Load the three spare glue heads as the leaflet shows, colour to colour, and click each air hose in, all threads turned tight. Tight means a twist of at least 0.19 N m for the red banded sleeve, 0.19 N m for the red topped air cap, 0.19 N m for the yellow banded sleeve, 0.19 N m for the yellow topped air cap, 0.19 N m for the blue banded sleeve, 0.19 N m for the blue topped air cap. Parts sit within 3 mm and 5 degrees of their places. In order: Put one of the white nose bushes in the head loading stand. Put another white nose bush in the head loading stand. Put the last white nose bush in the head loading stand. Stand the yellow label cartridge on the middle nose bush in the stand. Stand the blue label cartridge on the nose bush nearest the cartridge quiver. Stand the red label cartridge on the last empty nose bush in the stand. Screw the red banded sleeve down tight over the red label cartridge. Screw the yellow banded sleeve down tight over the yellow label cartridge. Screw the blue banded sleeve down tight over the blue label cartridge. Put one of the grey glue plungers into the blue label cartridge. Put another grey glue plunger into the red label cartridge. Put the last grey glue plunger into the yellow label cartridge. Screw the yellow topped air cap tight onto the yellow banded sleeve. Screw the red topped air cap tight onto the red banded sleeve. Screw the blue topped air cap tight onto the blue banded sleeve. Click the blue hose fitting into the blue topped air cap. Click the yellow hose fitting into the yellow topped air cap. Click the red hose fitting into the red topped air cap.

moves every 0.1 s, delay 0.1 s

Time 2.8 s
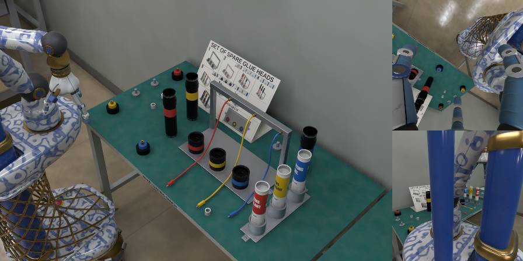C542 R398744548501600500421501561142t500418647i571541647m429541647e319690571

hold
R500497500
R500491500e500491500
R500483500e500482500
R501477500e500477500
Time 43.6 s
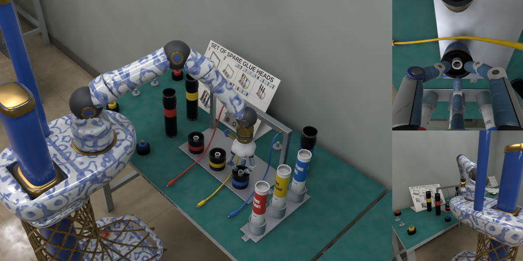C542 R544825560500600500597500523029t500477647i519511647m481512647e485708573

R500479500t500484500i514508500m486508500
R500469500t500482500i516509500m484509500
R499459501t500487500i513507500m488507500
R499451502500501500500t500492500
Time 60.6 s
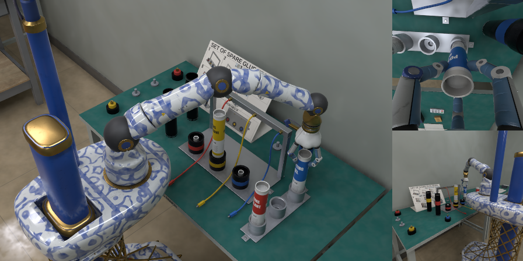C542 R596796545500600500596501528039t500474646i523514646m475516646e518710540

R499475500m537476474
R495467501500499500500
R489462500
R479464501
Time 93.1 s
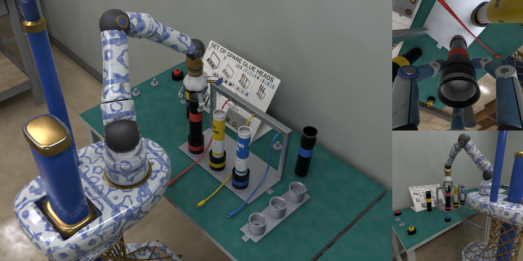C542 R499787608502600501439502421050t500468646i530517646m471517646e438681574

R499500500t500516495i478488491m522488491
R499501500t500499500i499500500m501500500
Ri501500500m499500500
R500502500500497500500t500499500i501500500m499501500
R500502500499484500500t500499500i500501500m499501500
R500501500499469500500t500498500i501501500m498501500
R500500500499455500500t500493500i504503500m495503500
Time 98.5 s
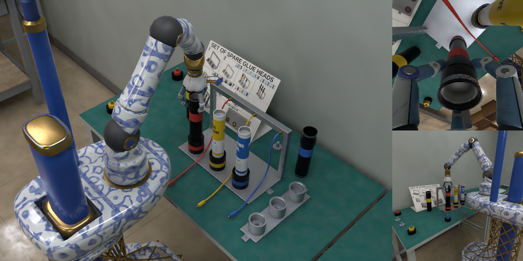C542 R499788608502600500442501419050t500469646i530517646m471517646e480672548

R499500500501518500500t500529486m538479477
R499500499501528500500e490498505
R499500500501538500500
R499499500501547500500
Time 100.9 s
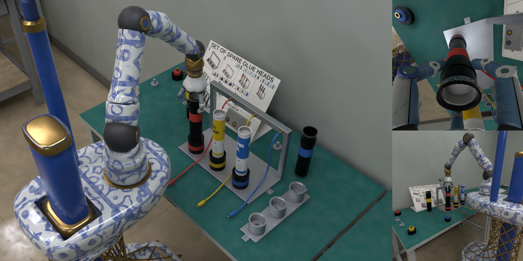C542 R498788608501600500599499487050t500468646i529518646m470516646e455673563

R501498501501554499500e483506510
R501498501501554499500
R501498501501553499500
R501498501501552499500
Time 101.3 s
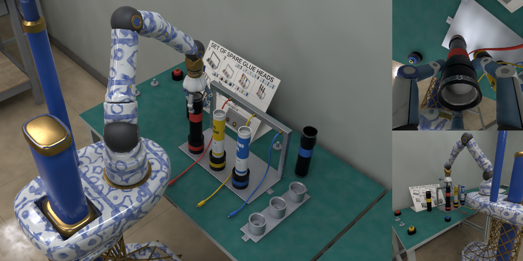C542 R498788608501600501560500420050t500469645i530518646m470516646e449675567

R501498500500553499500
R501498500501553500500
R500498500501554500500
R500498500501553500500
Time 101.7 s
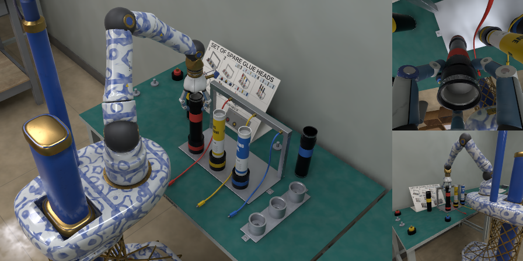C542 R499788608502600500496501400050t500469645i530518646m471517646e443678571

R500498500500549499500
R500498499500543499500
R501498499501531500500
R500500499500497500500i455488477m532473477
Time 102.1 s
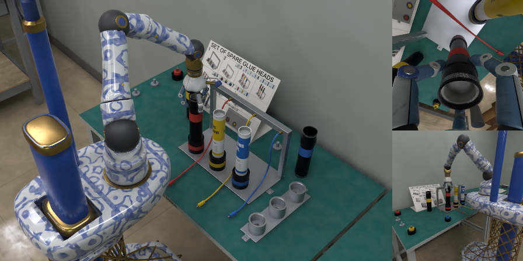C542 R498788609502600500428502430051t500469645i536510646m478523646e437682575

Ri452492477m528469478
hold
hold
Ri454489476m532471477
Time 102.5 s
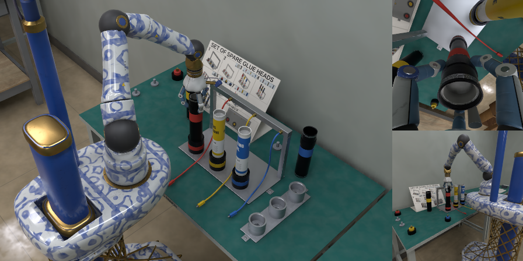C542 R499788609502600500434501424051t500469645i533513646m475521646e437682575

Rt500525489i459490481m529474481
R500499499t500511497i483494495m513489495
R500498499t500499500i500500501m501500500
Rt500499500i501501500m499500500
R500498500t500499500i501501500m499501500
R500495500t500499500i501502500m499501500
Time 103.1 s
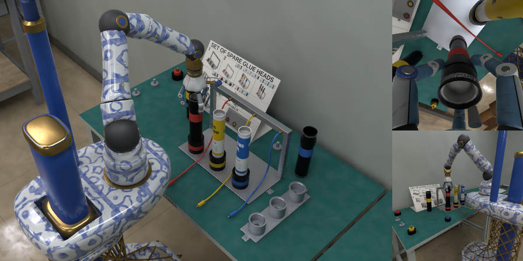C542 R499788608502600500434501425055t500466646i536514647m473522647e437682575

R500491500t500496500i503503500m496502500
R500484500t500488500i507508500m488503500
R500477500t500483500i510510500m484504500
R500472501500496500500i508509500m486503500
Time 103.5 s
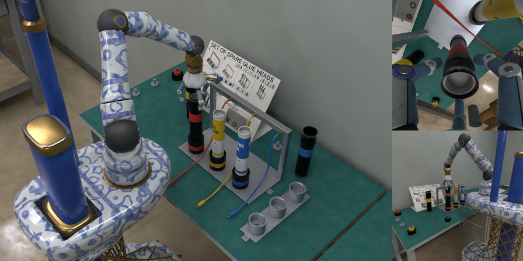C542 R499783608502600500434502425069t500458646i540519647m466524647e437680573

R500469504500491500500
R501472508499484501500
R501478512499477501500t500499501m498500500
R501486516499470500500i500501500
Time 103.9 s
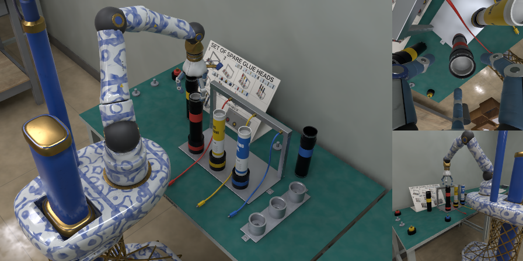C542 R499770611502600500448501414088t500448646i546526647m455527647e437676568

R500492518499465500500t500499500
R500496521500463501500
R500498522500463501500
R499500522500463501500
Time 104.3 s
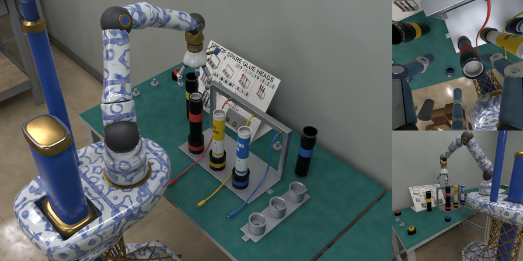C542 R498767619501600500497500400089t500447646i546526647m454526647e441676568

R498502523500462500500
R498503524500463500500
R497504524500463501500e508509510
R497506525501462501500e508511511
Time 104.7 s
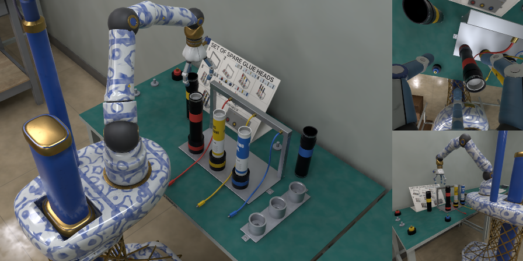C542 R497768629501600499551498414090t500447646i546526647m454526647e445678571

R497507525501462501500
R497508525500463500500
R497509525500463500500
R497510525501462501500
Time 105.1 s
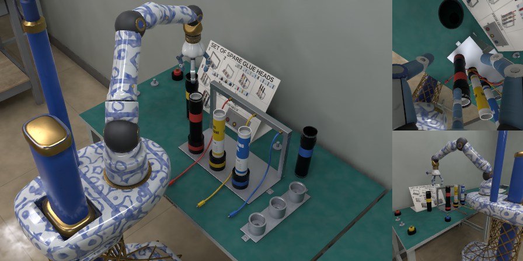C542 R495771640501600499589499455090t500447646i546526647m454526647e449684576

R498511524501462501500
R498511522501463501500
R499512522501463500500
R499513521501463500500
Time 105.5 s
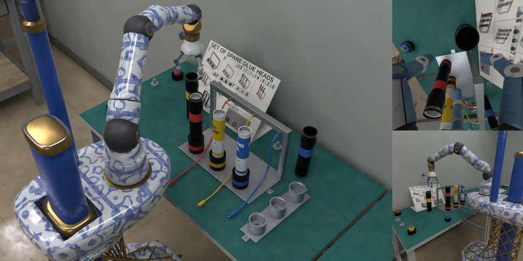C542 R494776650500600500600500510090t500447646i546526647m454526647e455690582

R499513520500463501500
R500512518500466501500
R501511515501471501500
R500508511501478500500
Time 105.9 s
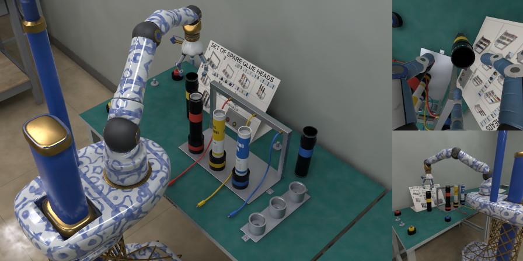C542 R494782658500600499581501558090t500447646i546526647m454526647e460699586

R500505507501486500500
R500502504501493500500
R500500501
hold
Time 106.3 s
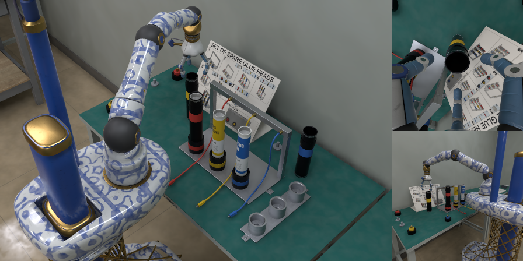C542 R494784661500600500569500572090t500447646i546526647m454526647e462703588

hold
R499505500t500502500i499499500m501499500
R499511500t500505500i496498500m504498500
R498520500t500505500
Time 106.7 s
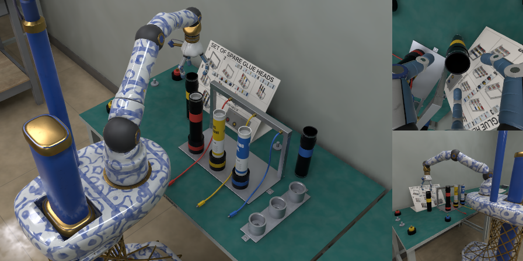C542 R493785661500600500570500572089t500448646i545526647m455526647e462703588

R498527500t500505500i496498500m504498500
R499531500t500505500i496497500m504498500
R500530500t500505500i496497500m504497500
R500523499t500505500i496497500m504497500
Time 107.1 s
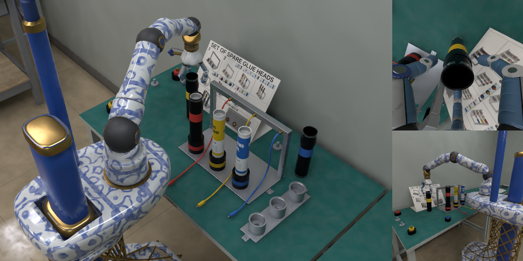C542 R493795661500600500570500572079t500453646i541524647m459524647e462707590

R500515499t500505500i495498500m504497500
R500507500t500505500i495498500m505498500
Rt500505500i495498500m505498500
Rt500504500i495497500m505498500
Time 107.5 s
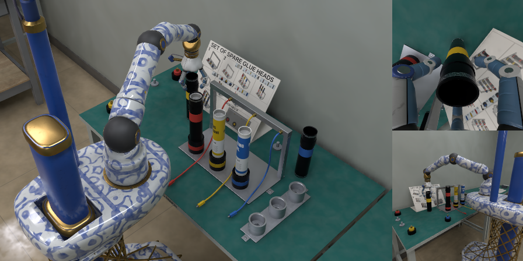C542 R493803661500600500570500572065t500460646i535521647m464521647e463710591

Rt500504500i495497500m505497500
Rt500504500i495497500m505497500
Rt500504500i495497500m505497500
Rt500500501i499499500m501499500
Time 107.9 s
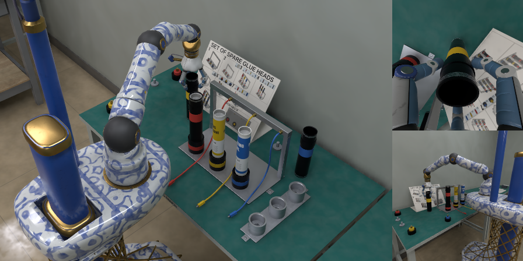C542 R493802661500600500570500572055t500464647i530518647m470518647e463710591

Rt500512496i484491494m515491494
R500499499t500524491i470482485m530483485
R500495499500499500500t500533485i461477475m539478476
R500488498500497500500
R501476495500491500500m537478477e496486495
R502466491500484500500e497478490
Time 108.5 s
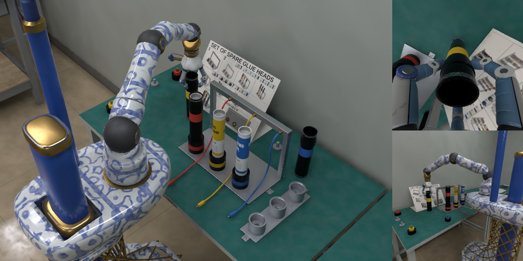C542 R493801661500600500568500573051t500466646i529517646m472517646e463708591

R502457487500477500500
R503453483499471500500
R504451481499467500500
R505452480499465500500
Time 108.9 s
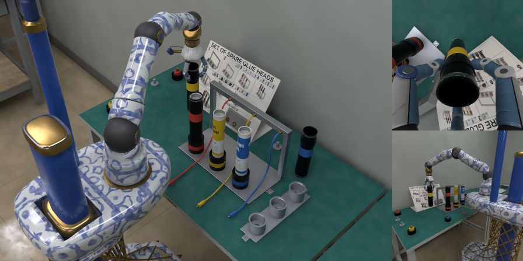C542 R494784656500600500541500591051t500466646i529517646m472516646e462697584

R505453480500465501500
R506453479499465501500
R506453478499464500500
R507453479499464500500
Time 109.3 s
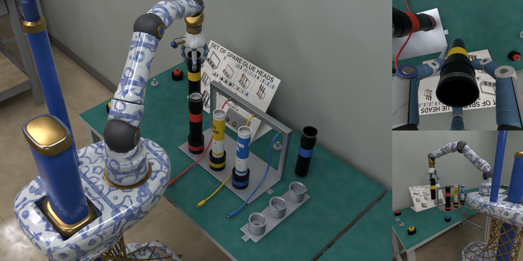C542 R497764647500600500491499600051t500466646i529518646m472516646e464684574

R508453478499465501500
R509453478499465501500
R510454477500465500500i463476476m537479477
R512454475500465500500
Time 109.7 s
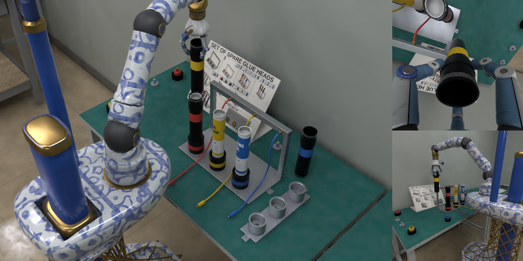C542 R500744638500600500442500581051t500466646i529518646m471516646e466676564

R514458471499466500500
R515463468499466501500
R516469464499465501500
R516476460500465500500
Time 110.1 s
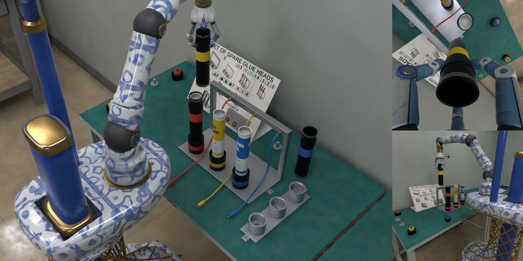C542 R506727626500600500409500542051t500466646i529517646m472517646e467671554

R515484456500465500500
R513490454499464500500
R512495453499464500500
R511498454499465501500
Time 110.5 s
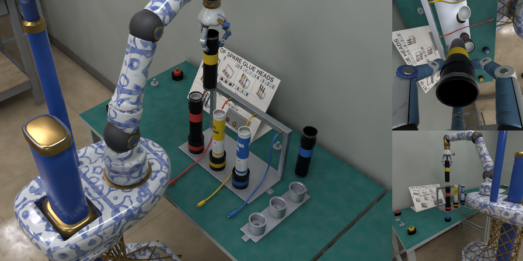C542 R513719608500600500400500490051t500466646i529517646m472517646e466665541

R509499458499468501500
R507500464499473500500
R504500475500481500500
R503501486500489500500e500498490
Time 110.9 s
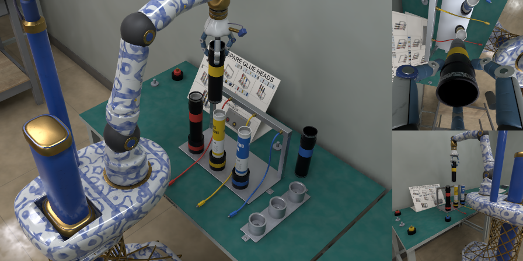C542 R518719590500600500416500446051t500466646i529517646m472517646e461661531

R502501492499493500500e507499488
R501499495e507499490
hold
hold
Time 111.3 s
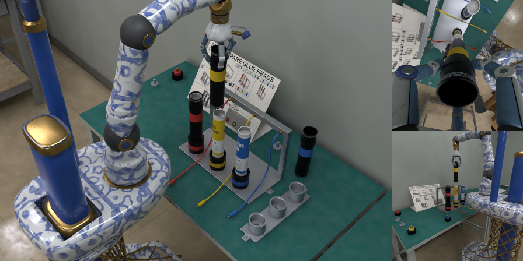C542 R519720585500600500423500436051t500466646i529517646m472517646e463660526

hold
R502501499i463475476
R503503497
R505508497501500499500e502501495
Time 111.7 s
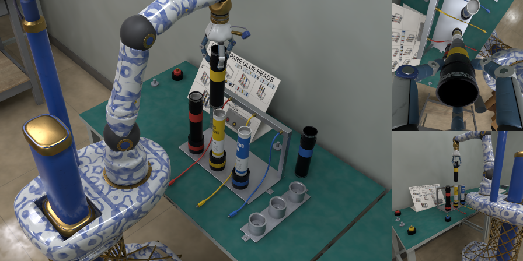C542 R519720585500600499423499436051t500466646i529517646m472517646e463660526

R505511497e503501494
R504513497e503500496
R502514499
R501511499
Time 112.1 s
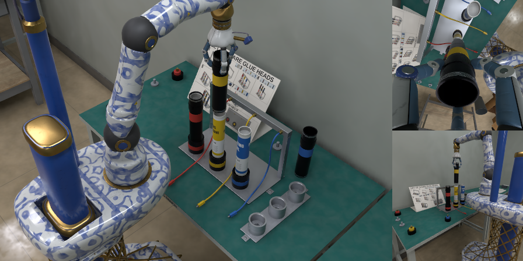C542 R521725584501600500423501436051t500466646i529517646m472517646e464660525

R500506499
R500502500
R500500500
hold
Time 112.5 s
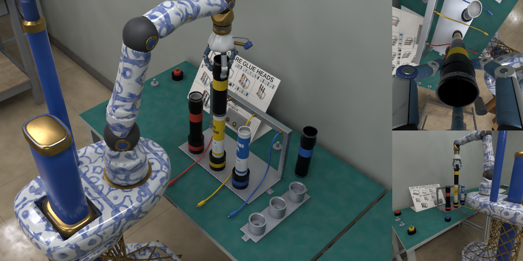C542 R521728584501600500423501436051t500466646i529517646m472517646e465660525

hold
R500500500
R500502500
R499503500
R499504500
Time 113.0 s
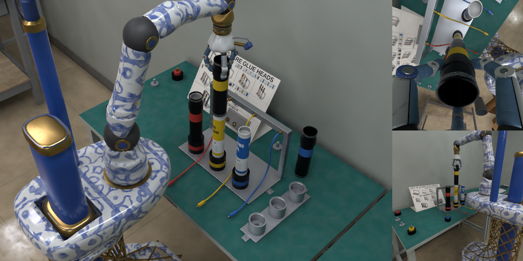C542 R521729584501600500423501436051t500466646i529517646m472517646e465660525

R500504500
R500505499
R500504499
R499503500
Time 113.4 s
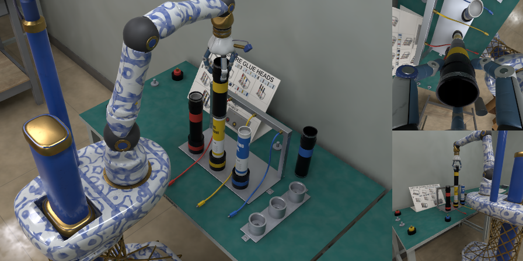C542 R521731584501600500423501436051t500466646i529517646m472517646e465660525

R499502500
hold
hold
hold
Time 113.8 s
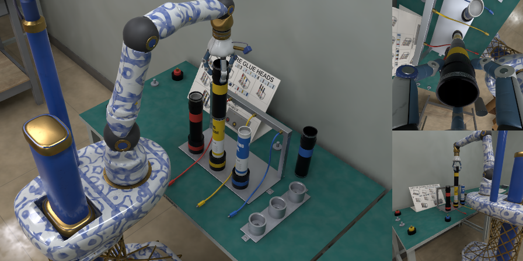C542 R521733584501600500423501436051t500466646i529517646m472517646e465660525

R500504500
R500511500
R500520500
R500528500
